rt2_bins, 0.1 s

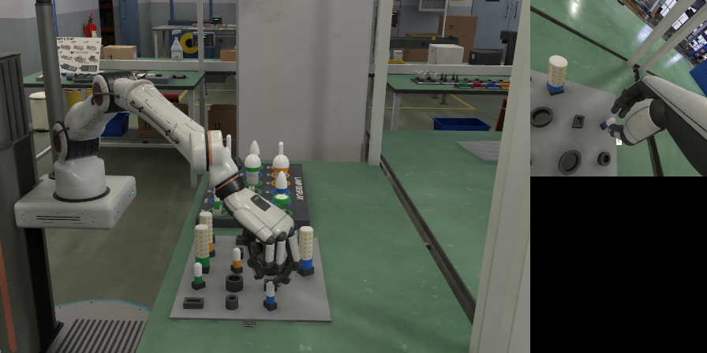R 661 -566 83, 0 0 -100, 93 -36 0, 25, tips 21 44 176, 34 90 178, 9 90 177, -14 57 94, -31 56 84. Base. Camera 678 -1632 662, -3 95 -32, 100 3 1

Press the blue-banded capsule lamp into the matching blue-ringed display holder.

0 128 128 122 128 128 128 224 128 129 128 128 127 128 128 128 128 128 128 128 128 128 128 128 128 128
